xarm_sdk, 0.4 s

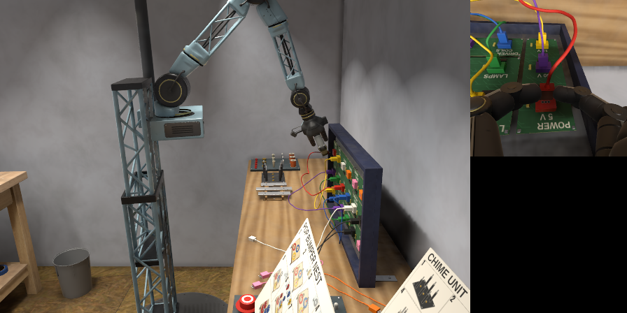R 700 10 287, 40 3 -92, 15 98 9, 14, tips 0 -21 158, 30 121 160, 0 16 160, -30 119 161. Base. Camera 187 -1568 753, 7 96 -28, 100 -9 -5
arm.set_servo_cartesian([699.6, 9.7, 286.8, 174.2, 23.0, 169.2])
arm.set_gripper_position(76)
arm.move_thumb(0.0, -21.3, 157.6)
arm.move_index(30.3, 120.9, 160.0)
arm.move_middle(0.0, 15.6, 159.5)
arm.move_ring(-30.3, 119.3, 160.5)
base.move(0.0, 0.0, 0.0)

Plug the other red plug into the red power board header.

arm.set_servo_cartesian([711.6, 6.9, 286.7, 174.7, 23.3, 169.8])
arm.set_gripper_position(0)
arm.move_thumb(0.0, -12.1, 152.9)
arm.move_index(30.3, 121.2, 159.7)
arm.move_middle(0.0, 0.5, 151.6)
arm.move_ring(-30.3, 119.4, 160.4)
